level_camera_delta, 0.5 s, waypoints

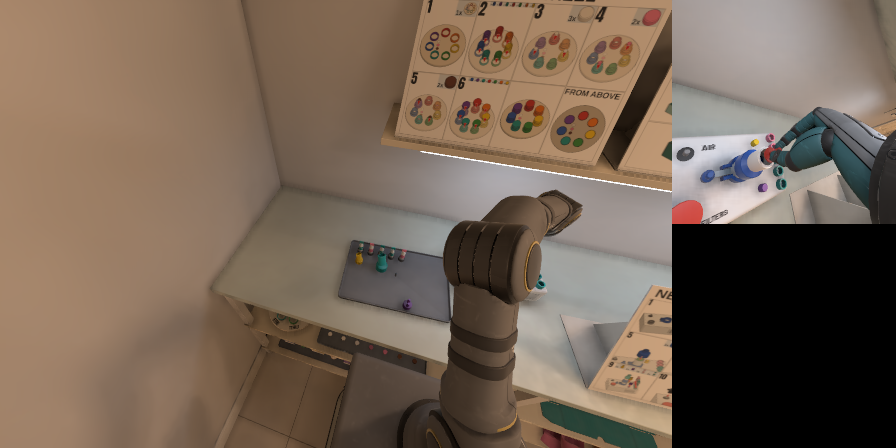R 513 533 414, 0 100 2, 84 -2 54, 0, tips 13 32 104, 13 49 105, 5 37 56. Base. Head 17 49. Camera 734, 0 75 66, 100 0 0

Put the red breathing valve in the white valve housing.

R499517500502500500500t501505498i501495498m500500500 B500500500
